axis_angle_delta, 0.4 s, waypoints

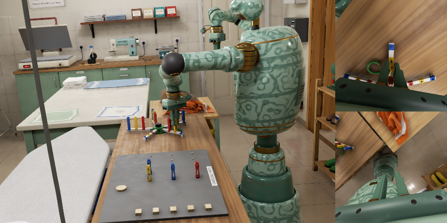R 299 -159 328, 0 0 -100, 0 -100 0, 21. L 381 243 63, 0 2 -100, 45 89 2, 12. Base. Camera -371 1798 598, 44 -86 -27, -90 -44 -7

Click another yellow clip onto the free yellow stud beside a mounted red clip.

right position: 0.0 0.0 0.0; rotation: -0.24 -0.97 0.01 0.4
left position: 0.0 0.0 -1.0; rotation: -0.01 -0.02 1.00 11.1; gripper: 0.0
base: 0.0 0.0 0.0
